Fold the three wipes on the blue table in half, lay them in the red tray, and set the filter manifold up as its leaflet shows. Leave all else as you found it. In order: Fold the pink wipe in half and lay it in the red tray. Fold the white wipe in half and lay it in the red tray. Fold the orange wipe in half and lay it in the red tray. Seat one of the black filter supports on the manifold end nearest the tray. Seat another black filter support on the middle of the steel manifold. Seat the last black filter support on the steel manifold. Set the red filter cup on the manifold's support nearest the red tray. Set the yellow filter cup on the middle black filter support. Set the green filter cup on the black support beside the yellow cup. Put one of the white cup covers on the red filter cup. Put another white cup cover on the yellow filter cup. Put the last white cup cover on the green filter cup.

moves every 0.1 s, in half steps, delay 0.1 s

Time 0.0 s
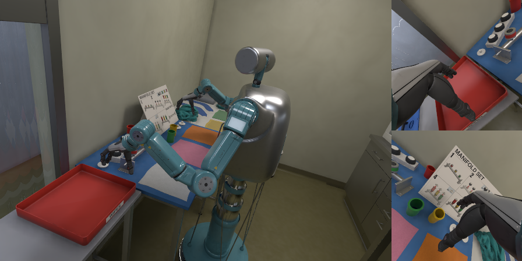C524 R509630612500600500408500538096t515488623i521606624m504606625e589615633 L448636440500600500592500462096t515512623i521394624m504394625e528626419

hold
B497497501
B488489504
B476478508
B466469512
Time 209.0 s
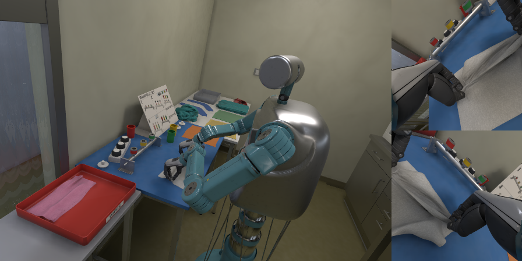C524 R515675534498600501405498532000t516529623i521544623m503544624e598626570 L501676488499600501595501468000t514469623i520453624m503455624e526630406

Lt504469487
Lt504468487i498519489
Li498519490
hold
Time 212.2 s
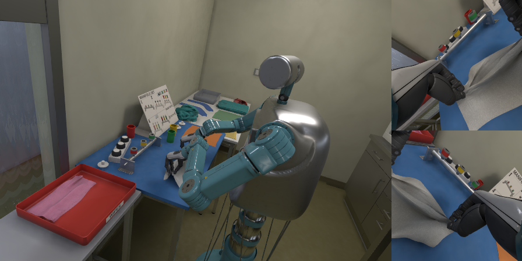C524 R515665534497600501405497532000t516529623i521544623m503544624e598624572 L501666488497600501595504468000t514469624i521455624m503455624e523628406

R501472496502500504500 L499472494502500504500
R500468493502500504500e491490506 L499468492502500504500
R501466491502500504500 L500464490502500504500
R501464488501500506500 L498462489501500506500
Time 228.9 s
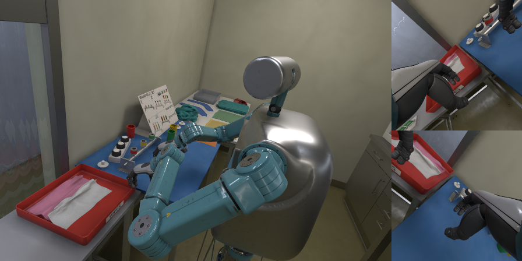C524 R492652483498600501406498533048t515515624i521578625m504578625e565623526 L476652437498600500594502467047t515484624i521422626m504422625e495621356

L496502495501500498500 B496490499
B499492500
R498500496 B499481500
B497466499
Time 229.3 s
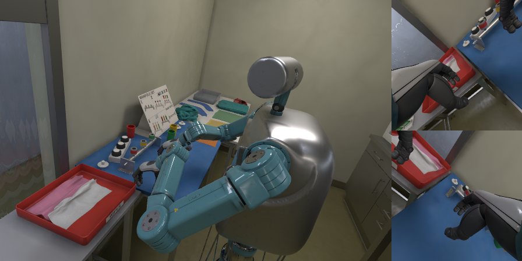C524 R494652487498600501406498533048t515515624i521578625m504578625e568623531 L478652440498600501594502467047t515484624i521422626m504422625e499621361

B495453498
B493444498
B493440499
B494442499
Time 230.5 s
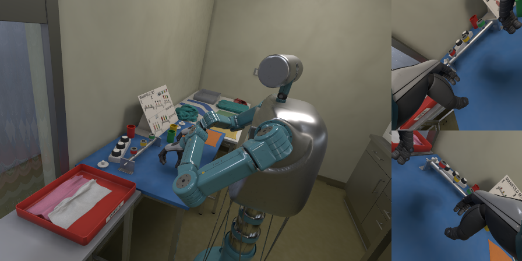C524 R515652530498600501406498534048t515515624i521578625m504578625e588623574 L498652484498600501594502466047t515484624i521422626m504422625e518621404

B500466499
B500459500
B500452500
B500447500
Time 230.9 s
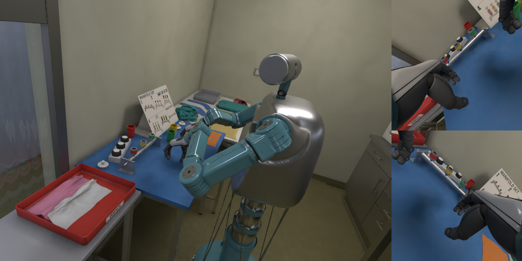C524 R521652547498600501406498534048t515515624i521578625m504578625e594623590 L504652501498600501594502466047t515484624i521422626m504422625e523621420

B500442499
B499437499
B499434499
B500432500
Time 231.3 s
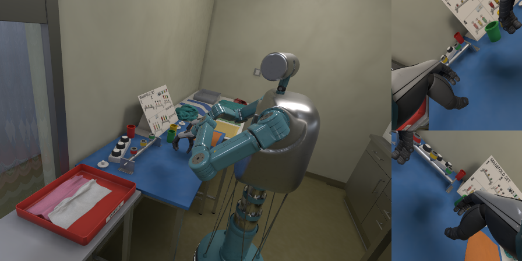C524 R530652573498600501406498534048t515515624i521578625m504578625e604623615 L514652526498600501594502466047t515484624i521422626m504422625e532621446

B500430499
B500429499
B500430499
B500432500
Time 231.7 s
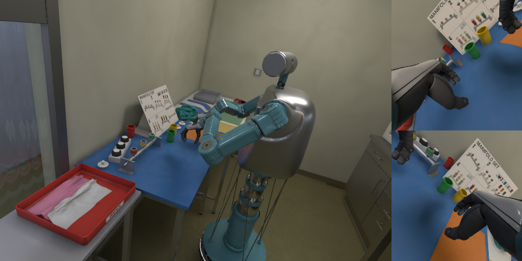C524 R541652602498600501406498534048t515515624i521578625m504578625e614623645 L524652556498600501594502466047t515484624i521422626m504422625e543621475

B500435500
B500439499
B500443499
B500448499
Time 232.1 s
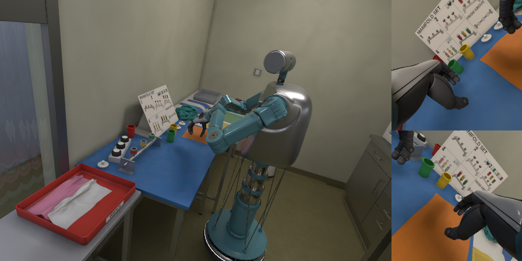C524 R551652631498600501406498534048t515515624i521578625m504578625e624623670 L534652585498600501594502466047t515484624i521422626m504422625e552621501

B500454500
B500461500
B500469500
B500477500
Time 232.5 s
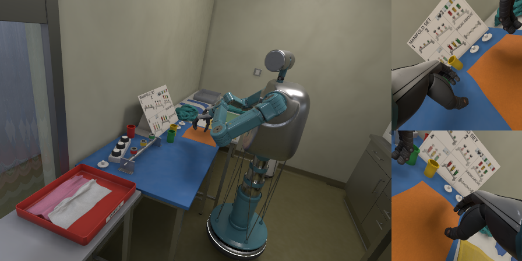C524 R556652645498600501406498534048t515515624i521578625m504578625e630623687 L539652599498600500594502465047t515484624i521422626m504422625e558621518

B500485500
B500493500
hold
hold
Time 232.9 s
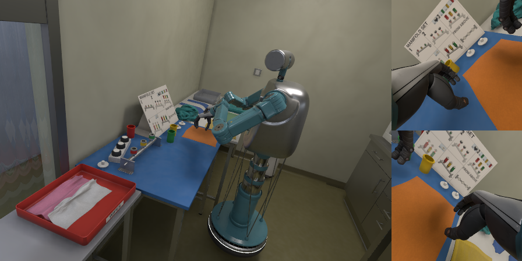C524 R558652649498600501406498534048t515515624i521578625m504578625e631623691 L541652602498600501594502465047t515484624i521422626m504422625e559621522

hold
hold
R500508507 L500508507
R499516512 L501518513
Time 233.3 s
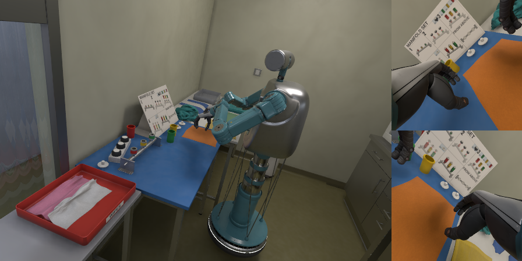C524 R557653649498600501406498534048t515515624i521578625m504578625e632623691 L541653602498600501594502465047t515484624i521422626m504422625e559621522

R498526516 L501526516
R498532520500498500500 L502530518500498500500
R499536522 L500534520
R498538520 L500538520500498500500
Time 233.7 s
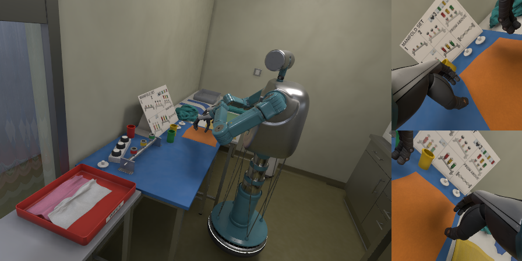C524 R557659652498600501406498534048t515515624i521578625m504578625e636623692 L541659606498600501594502466047t515484624i521422626m504422625e561623525

R499542519 L500542517
R498542513498498499500 L501544513
R499542509 L500542510500498500500
R498542506500498500500 L501540506
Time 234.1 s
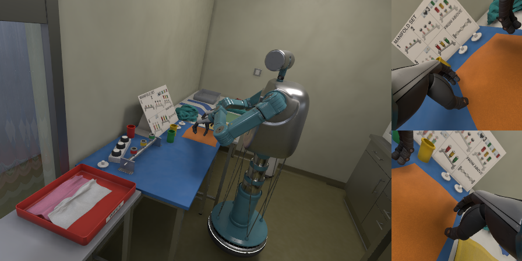C524 R557669656499600500405499533048t515515624i521578625m504578625e639625692 L541669610499600500595501468047t515484624i521422626m504422625e564626527

R500540503 L500540503e507506500
R502536501 L500536500
R500530500 L498530499
R500524500 L500524500
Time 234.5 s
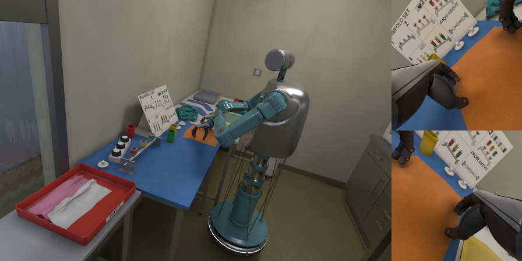C524 R557675656499600501405499532048t515515624i521578625m504578625e641626691 L541675610499600500595501468047t515484624i521422626m504422625e565628527

R501514498 L500514500
hold
Lt501500501
hold
Rt500500501
Rt500505500i500496500m500495500 Lt501495500i500506500m500505500
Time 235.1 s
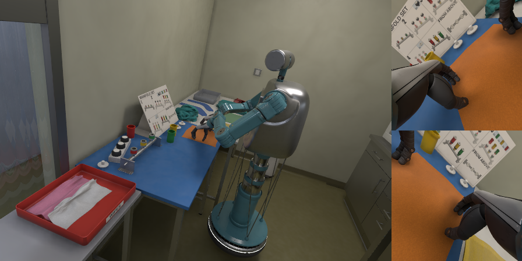C524 R557677656499600500405499532048t515516624i521578625m504579625e641627691 L541676610499600500595501468047t514484625i521422626m504422625e566628527

hold
Ri500496500m500495500 Lt501495500
Rt501505500i500496500m500495500 Lt501495500i500506500m500505500
Rm500495500 Li500506500m500505500
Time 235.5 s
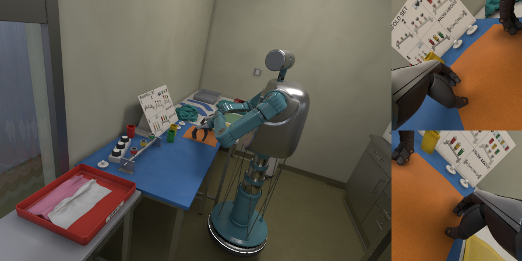C524 R557677656499600500405499532040t514517624i521573625m504572625e641627690 L541676610499600500595501468039t514483625i521430626m504428625e566628527

Ri500496500m500495500 Lt501494500i500506500m500505500
Rt501500500i500497500m500495500 Li500506500m500505500
Ri500497500m500495500 Lt501498500i500506500m500505500
Ri500497501m500495500 Li500506500m500505500
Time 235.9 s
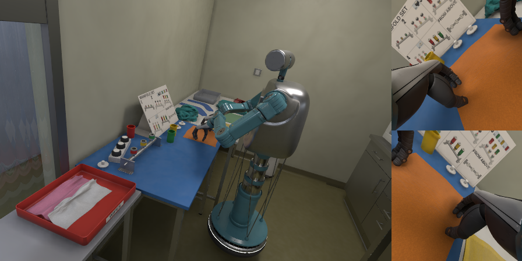C524 R557677656499600500405499532037t515517624i521569625m504567626e641627691 L541676610499600500595501468032t514482625i521437626m504434625e566628527

R499504502i500497501m500494500 Li500506499m500505500
Ri500496500m500494500 Li500507499m500505500
Ri500494499m500494499 Li500506500m500505500
Ri500494500m500493499 Lm500505500
